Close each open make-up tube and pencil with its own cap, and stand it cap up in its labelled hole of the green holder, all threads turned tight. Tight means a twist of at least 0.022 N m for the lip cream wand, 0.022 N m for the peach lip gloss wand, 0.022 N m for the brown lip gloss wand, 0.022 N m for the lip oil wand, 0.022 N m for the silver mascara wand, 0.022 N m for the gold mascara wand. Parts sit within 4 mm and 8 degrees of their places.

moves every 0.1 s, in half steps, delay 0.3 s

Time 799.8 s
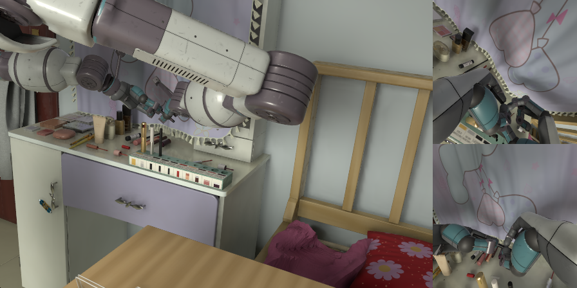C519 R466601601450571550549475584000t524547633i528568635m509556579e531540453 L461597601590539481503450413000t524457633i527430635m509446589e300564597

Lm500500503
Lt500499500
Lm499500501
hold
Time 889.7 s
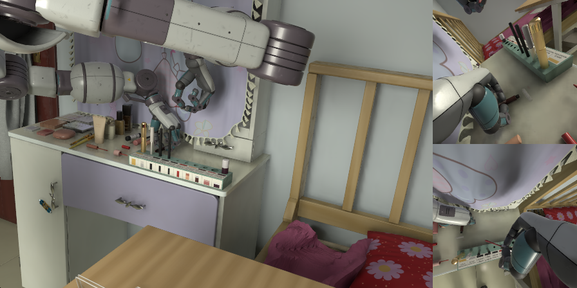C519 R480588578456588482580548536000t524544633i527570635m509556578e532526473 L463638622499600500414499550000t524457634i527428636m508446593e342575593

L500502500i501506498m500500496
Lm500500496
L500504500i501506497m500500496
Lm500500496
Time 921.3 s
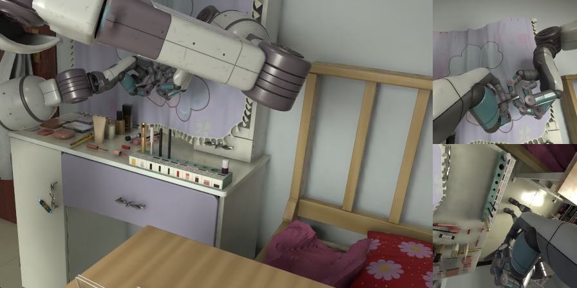C519 R458569583418539543506580440000t523544632i527571635m509556578e530537469 L455573588576550541486575435000t526454633i530430636m508444579e301604556

R501502508 Lt500492496i500513491
hold
Lt501495498i501507496
L500498500503502501500t501499500i502501500
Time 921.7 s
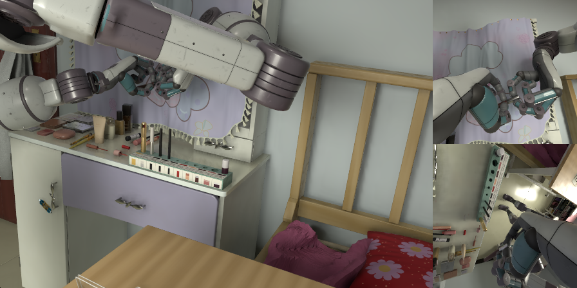C519 R458569583418538542501574433000t522544632i527571635m509556578e529537470 L455573588576550541486575435000t526454633i530430636m508444579e301604556

Lt501500500i501499500
Rt505509497 L499498498500500500500
Lt500501500i501499500
Li501499500
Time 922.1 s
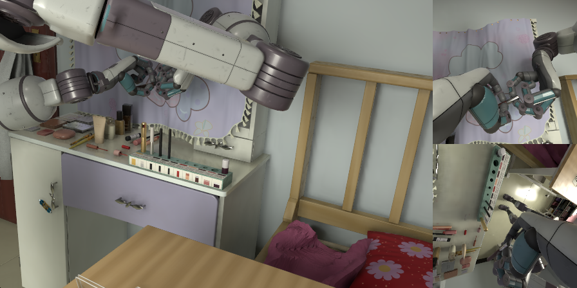C519 R458569584418538542501574433000t523544632i527571635m509556578e529537470 L455573588576550541486575435000t526455634i528430636m508444579e301604556

Rt502505498i501496498 Lt499505499i501494499m500500501
Rt500503499i501497499 Lt499510499i499491499m500501506
Lt498512501i497490499m500502509
Lt499512502i497490500m500502509
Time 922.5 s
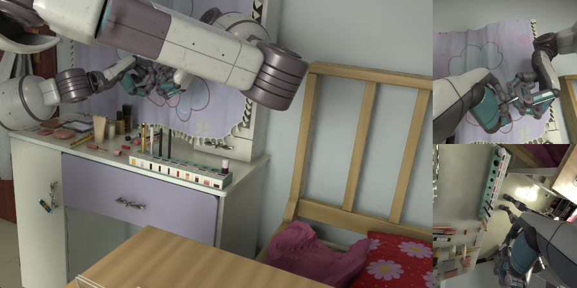C519 R458569584418538542501575433000t526544633i527571635m509556578e529537470 L455573588576550541486575435000t526456634i529428636m508444579e301604556

Rm500500501 L497500499t499510502i497490500m500500507
L492496497t499510501i497489501m500500505
R501496497503498497500 L486492493t498510507i497489507
R505490496507496490500 L478488490t497511512i497489512m500500502
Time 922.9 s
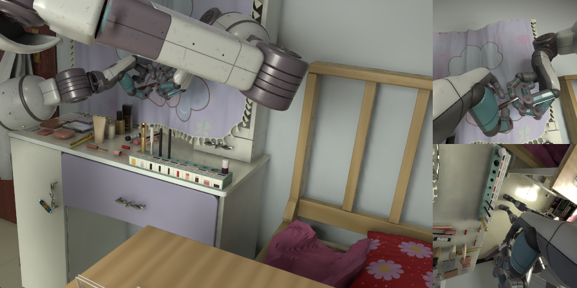C519 R458569584418538542501575433000t526544633i527572636m509556578e529537470 L455572588576550541486575435016t525468634i527417635m508446587e301604556

R513482490514492478500 L470496491495500504500t498508513i498494513
R522474486523486463500 L461512502490498511500t498505509e466480517
R529468483529480452500 L453530512485498520500t497501503i499498504e456466533
R534468483532474444500t500504498i500495497 L440548522481500530500t497502501
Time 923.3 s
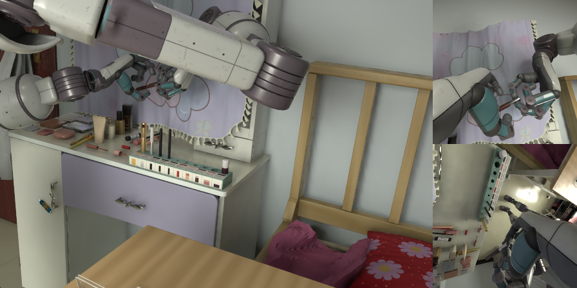C519 R458569584418539542502575434000t526544633i527572636m509556579e530537470 L453571587576550541486575435033t523479639i523405640m508446592e299604556

R534474483531468441500t500505498 L432560528475500537500t500501500
R537482484531464441500i501494497 L426566531472500541500t502499499
R537488484529462441500t500507497i501493497 L426566531470500542500t501500500e447436552
R538496483527460442500i501492496e510468474 L426568531471500543500e453434552
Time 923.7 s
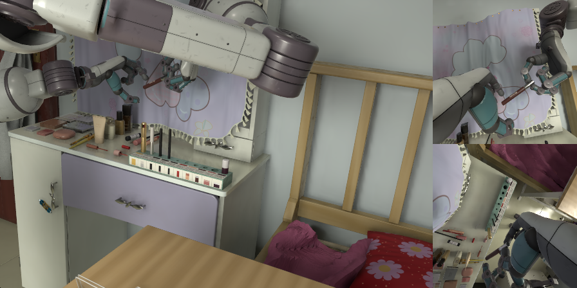C519 R464564580427555540535581453000t526544633i527572636m509556579e533529466 L443577588569563536477566429042t519485650i521399651m508446593e290597561

R538502483523456444500t501508496 L427568532473498543500e462436547
R538510483520454445500t501509496i501492496 L426568531473498543500t501501500
R537518484516452447500 L426570531473498543500
R537524484514450448500 L429570532473498543500t501500500
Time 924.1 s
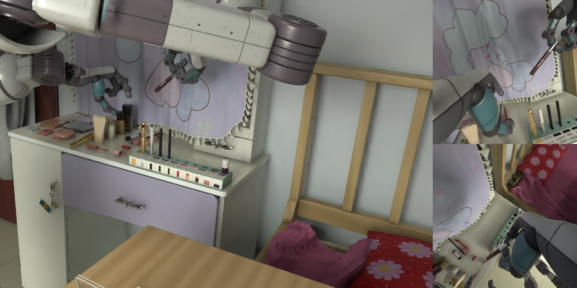C519 R472562577443574536574565483000t525544633i527571635m509556579e535522462 L427591594548585522462543418043t520486650i521398651m508446593e278585570

R539530485511448447500 L431572531473498543500
R539538485508446448500e504496450 L432576530475498542500e495470524
R537546486505444452500e501496449 L441576526479498536500e499480518
R539552485499442454500e501498447 L456570519485500526500e502492510
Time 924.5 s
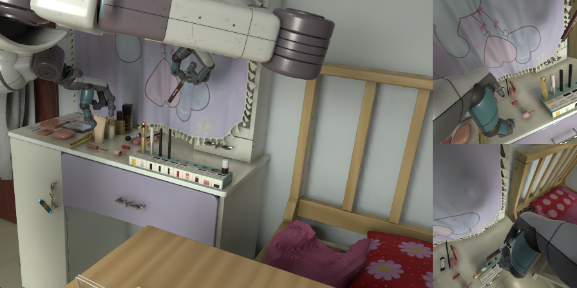C519 R481565574462588529592534518000t525544633i527571635m509556579e536519455 L411606599522597505455515412044t521486650i521398651m508446593e272575576

R537560484496442456500e500504450 L474554511492500517500e503502503
R537568484493440455500e499504454 L487532506497500508500
R537576484490440458500e497504460 L496514502
R536586486487442462500e497506469
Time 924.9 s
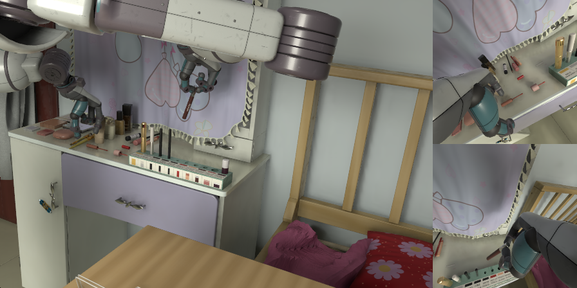C519 R489573571481596523587505550000t524544633i527571635m509556579e537519445 L399620603500600492455492411043t521486650i521398651m508446593e271571579

R532588488485450467500
R525586491487460475500
R515566494492474486500
R507540497496488495500
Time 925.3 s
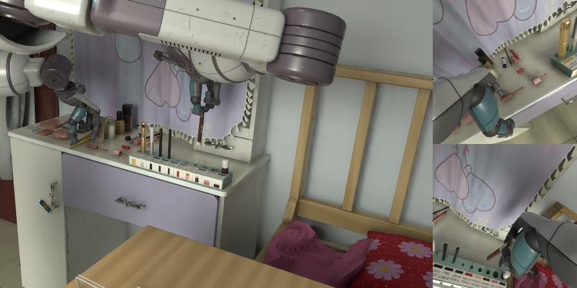C519 R498588567506599512553486584000t524544633i527571635m509556579e536520438 L396626604495599489456488411043t521486650i521398651m508446593e271571579

R504518498 L500500500
R500506500500500500500t501505498i501494498m500500499
Rt501503499i501496499
hold
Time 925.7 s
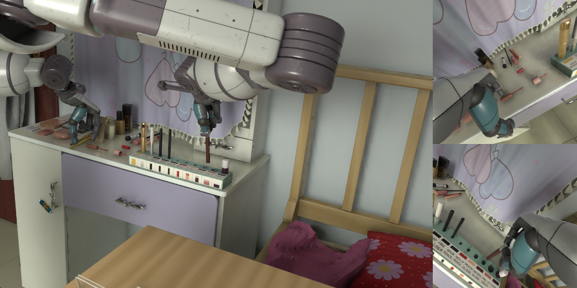C519 R502602566517598508533487593000t524544633i527571635m509556579e536522436 L396626604495599489456488411043t521486650i521398651m508446593e272571579

hold
hold
R499500498501500502500
R499502498500500504500
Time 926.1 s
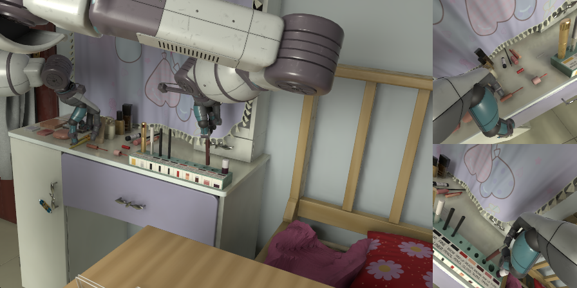C519 R502603566517598508533487594000t525544633i527572636m509556578e536523436 L396626604495599489456488411043t521486650i521398651m508446593e272572579

R501504497499500507500
R501504497498500510500
R501502497497500508500
R502502499498500505500
R502502499499500503500
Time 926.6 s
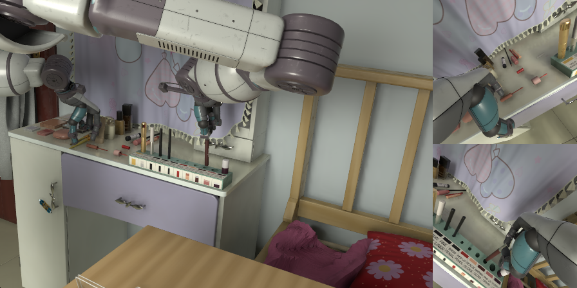C519 R502603565514599507533488594000t525544633i527572636m509556578e536522436 L396626604495599489456488411043t521486650i521398651m508446593e272572579

hold
hold
hold
hold
